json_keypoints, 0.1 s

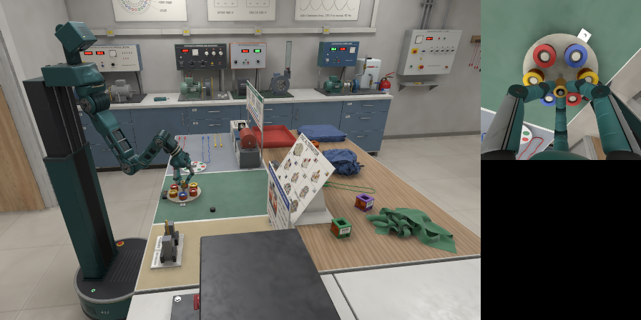R 487 -114 76, 0 0 -100, -99 -12 0, 17, tips 0 -19 152, 15 9 151, -13 7 152. Base. Camera 791 -1304 752, -1 91 -42, 100 1 -1
{"arm": {"points": [487.0, -113.7, 195.6, 505.3, -111.9, 75.6, 468.3, -116.5, 75.7], "thumb": [0.0, -18.6, 151.5], "index": [15.3, 8.9, 151.5], "middle": [-12.6, 7.3, 152.0]}, "base": [0.0, 0.0, 0.000]}

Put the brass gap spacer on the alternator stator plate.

{"arm": {"points": [487.3, -113.7, 173.8, 498.4, -112.9, 53.9, 476.3, -115.6, 53.8], "thumb": [0.0, 2.0, 140.7], "index": [-6.6, -9.1, 135.5], "middle": [9.4, -9.7, 136.0]}}
